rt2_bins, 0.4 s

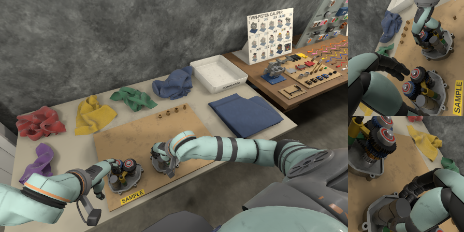R 366 -154 89, 0 0 -100, 92 39 0, 33, tips 12 16 104, 19 61 105, 6 62 105. L 318 28 200, 0 -1 -100, -70 71 0, 65, tips 13 0 105, 20 -78 106, 6 -78 106. Base. Camera 77 -40 688, 57 -33 -75, -49 -87 1

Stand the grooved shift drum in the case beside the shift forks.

0 126 117 158 128 128 130 82 128 119 128 129 139 128 128 138 128 128 128 128 128 128 128 48 128 128 128 128 128 128 128 128 128 128 128 128
